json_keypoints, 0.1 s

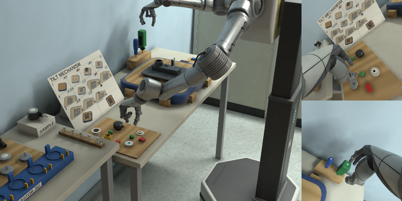R 812 -232 271, 2 2 -100, 100 -4 2, 50, tips 13 18 134, 26 84 135, 6 84 135, -11 43 71. L 447 574 95, 0 0 -100, -100 -1 0, 15, tips 15 -29 134, 16 -72 135, 7 -47 80, -11 -43 71. Base. Camera -458 1999 1116, 43 -77 -48, -87 -49 0
{"right": {"points": [810.1, -233.6, 391.4, 777.3, -230.2, 270.8, 847.0, -232.8, 272.0], "thumb": [13.2, 17.9, 134.4], "index": [25.8, 84.0, 135.4], "middle": [6.4, 83.7, 135.5], "ring": [-10.8, 43.4, 71.0]}, "left": {"points": [447.1, 574.0, 215.4, 429.4, 573.8, 95.4, 464.0, 574.0, 95.3], "thumb": [15.0, -28.8, 133.8], "index": [16.3, -72.1, 135.2], "middle": [6.8, -47.2, 80.4], "ring": [-10.6, -43.1, 71.4]}, "base": [0.0, 0.0, 0.000]}

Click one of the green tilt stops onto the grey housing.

{"right": {"points": [781.3, -236.1, 384.6, 756.4, -233.8, 264.2, 810.0, -234.4, 265.1], "thumb": [14.7, 27.1, 134.4], "index": [25.8, 74.7, 135.4], "middle": [6.4, 74.5, 135.5], "ring": [-10.8, 43.6, 70.6]}, "left": {"points": [446.9, 574.3, 200.6, 429.1, 574.2, 80.7, 464.1, 574.4, 80.6], "thumb": [14.5, -28.9, 133.7], "index": [16.7, -72.4, 135.3], "middle": [6.0, -47.3, 80.2], "ring": [-11.1, -43.1, 71.8]}, "base": [0.0, -0.2, 0.000]}
